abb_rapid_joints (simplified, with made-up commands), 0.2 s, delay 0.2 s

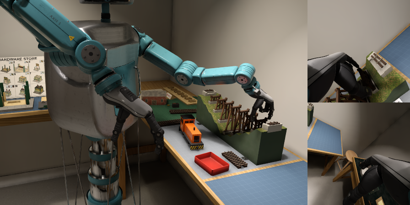R joints 11 132 -31 129 86 -17 41, 372 -429 307, 0 0 -100, 100 0 0, 96, tips 15 -12 123, 21 106 124, 4 106 125. L joints 60 7 -32 55 -2 -86 61, 656 230 174, 0 0 -100, -74 -67 0, 50, tips 15 -2 125, 15 -91 126, 6 -43 73. Torso joints 396. Base. Camera 626 -967 608, -34 88 -32, 93 37 2
T_ROB_R: MoveAbsJ [11.1,132.1,-31.5,128.8,85.6,-16.9,41.3], v10, fine, tool0;
T_ROB_R: g_MoveTo 96.0;
T_ROB_R: Set_thumb [15.0,-12.0,123.1];
T_ROB_R: Set_index [21.2,105.6,124.3];
T_ROB_R: Set_middle [4.0,106.3,125.3];
T_ROB_L: MoveAbsJ [59.9,6.7,-31.8,55.3,-2.4,-86.5,61.1], v10, fine, tool0;
T_ROB_L: g_MoveTo 50.1;
T_ROB_L: Set_thumb [15.2,-2.0,124.5];
T_ROB_L: Set_index [15.0,-90.9,125.7];
T_ROB_L: Set_middle [6.2,-43.4,73.5];
Set_torso [395.7];
Set_base [0.0,0.0,0.0];

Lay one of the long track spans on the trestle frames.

T_ROB_R: MoveAbsJ [11.1,132.1,-31.4,128.9,85.5,-16.9,41.4], v10, fine, tool0;
T_ROB_L: MoveAbsJ [60.2,7.9,-31.0,59.1,-1.4,-89.8,59.1], v80, fine, tool0;
T_ROB_L: g_MoveTo 50.5;
T_ROB_L: Set_thumb [15.2,-1.8,124.5];
T_ROB_L: Set_index [15.0,-91.1,125.7];
T_ROB_L: Set_middle [6.2,-43.3,74.3];
Set_base [0.0,0.2,0.0];
